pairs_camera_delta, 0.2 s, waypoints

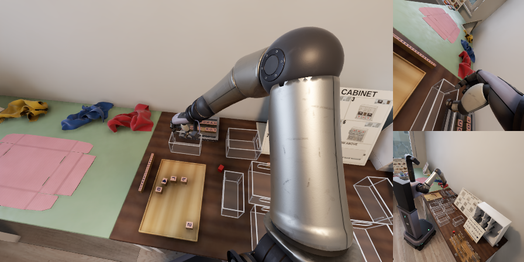R -64 10 642, -3 64 77, -91 -34 25, 17, tips 13 19 104, 13 61 106, 5 36 62, -8 34 55. Base. Head -20 49. Camera 612, 0 -66 -76

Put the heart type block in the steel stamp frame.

position x=-17 y=+36 z=-30 rotation rx=-0.1 ry=-20.0 rz=-23.0 grip=+1 thumb thumb_x=+0 thumb_y=-1 thumb_z=+0 index index_x=+0 index_y=-1 index_z=+0 middle middle_x=+0 middle_y=+0 middle_z=+0 ring ring_x=+0 ring_y=+0 ring_z=+0 | base forward=+0 left=+0 turn_left=+0.0 | head pan=+0.1 tilt=+0.0
